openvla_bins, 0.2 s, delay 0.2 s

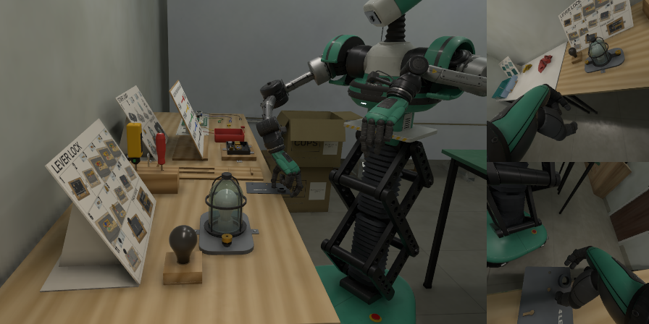R 138 92 1277, -20 90 38, 85 35 -38, 57, tips 15 11 124, 23 82 125, 6 83 125, -10 40 66, -22 39 60. L 322 -29 934, -3 95 31, 80 -16 58, 15, tips 15 -26 125, 15 -68 126, 6 -43 74, -10 -40 66, -21 -39 59. Base. Camera 488, 4 -95 -31

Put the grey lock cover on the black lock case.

128 128 128 128 128 128 144 128 130 128 128 126 128 128 126 128 128 128 128 128 128 128 128 128 128 128 128 128 41 128 128 128 128 128 128 128 128 128 128 128 128 128 128 128 128 128 128
